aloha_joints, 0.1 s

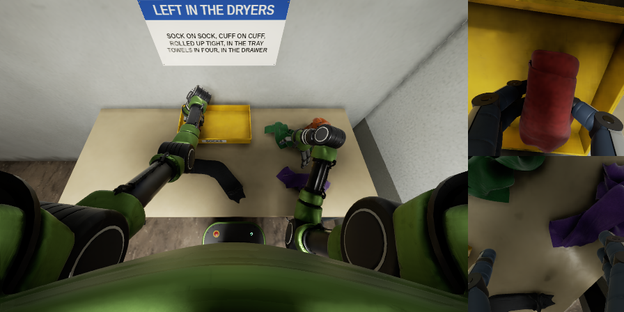R joints 16 -1 122 31 -94 136, 466 -275 973, 0 0 -100, -79 -61 0, 126, tips 0 -75 145, 12 74 147, -12 74 146. L joints -7 40 48 -40 -89 -78, 708 219 886, 10 -1 -99, -3 100 -1, 23, tips 0 21 146, 12 -19 147, -12 -19 147. Torso joints 688. Base. Head 0 63. Camera 98 0 1674, 45 0 -89, 0 -100 0
[-0.116, 0.690, 0.832, -0.695, -1.545, -1.357, 0.18, 0.000, 0.021, 0.146, 0.012, -0.019, 0.147, -0.012, -0.019, 0.147, 0.286, -0.026, 2.136, 0.546, -1.638, 2.372, 1.00, 0.000, -0.075, 0.145, 0.012, 0.074, 0.147, -0.012, 0.074, 0.146, 0.688, 0.000, 0.000, 0.000, 0.000, 1.100]

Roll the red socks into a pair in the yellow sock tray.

[-0.137, 0.705, 0.779, -0.671, -1.524, -1.322, 0.16, 0.000, 0.019, 0.145, 0.012, -0.018, 0.146, -0.012, -0.018, 0.146, 0.287, -0.026, 2.136, 0.546, -1.638, 2.372, 1.00, 0.000, -0.075, 0.146, 0.012, 0.074, 0.147, -0.012, 0.074, 0.146, 0.688, 0.000, 0.000, 0.000, 0.001, 1.099]
